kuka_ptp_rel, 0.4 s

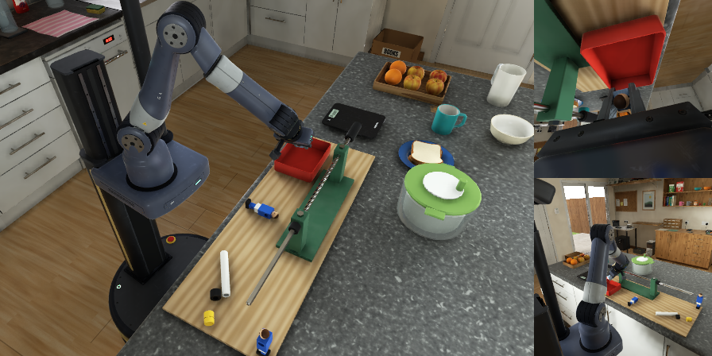R joints -27 33 95 51 47 70, 427 326 127, -4 61 -79, -98 -18 -9, 22. Torso joints 580. Base. Camera 894 -537 899, -42 60 -69, 82 58 1

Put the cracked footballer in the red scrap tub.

PTP_REL {A1 -1.96, A2 4.39, A3 -0.19, A4 5.38, A5 -0.78, A6 -0.62}
GRIP(0.0)
